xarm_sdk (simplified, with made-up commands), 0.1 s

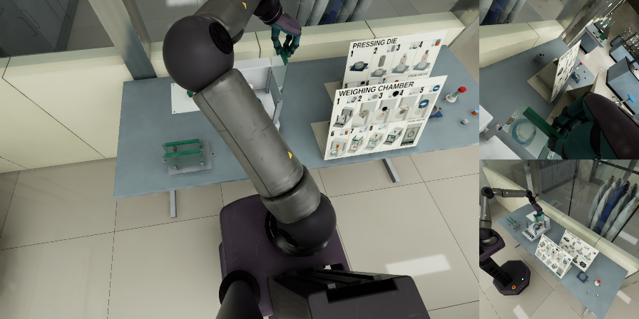R 607 -93 349, -6 -2 -100, 15 -99 1, 4, tips 16 36 125, 22 55 126, 4 54 125, -12 51 122, -27 51 109. Base. Camera 3 145 846, 42 -7 -91, -16 -99 0
arm.set_servo_cartesian([606.9, -93.5, 348.6, 179.3, 3.8, 8.8])
arm.set_gripper_position(35)
arm.move_thumb(15.7, 35.9, 124.7)
arm.move_index(22.1, 55.4, 126.1)
arm.move_middle(4.4, 54.3, 125.5)
arm.move_ring(-12.3, 51.1, 122.2)
arm.move_little(-27.3, 50.8, 109.5)
base.move(0.0, 0.0, 0.0)

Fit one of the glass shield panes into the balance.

arm.set_servo_cartesian([607.9, -93.3, 340.0, 179.3, 3.8, 8.8])
arm.set_gripper_position(0)
arm.move_thumb(14.9, 55.3, 117.6)
arm.move_index(20.3, 40.9, 120.2)
arm.move_middle(4.5, 51.6, 124.3)
arm.move_ring(-11.8, 46.7, 120.5)
arm.move_little(-27.2, 50.7, 109.5)
base.move(0.0, 0.2, 0.0)
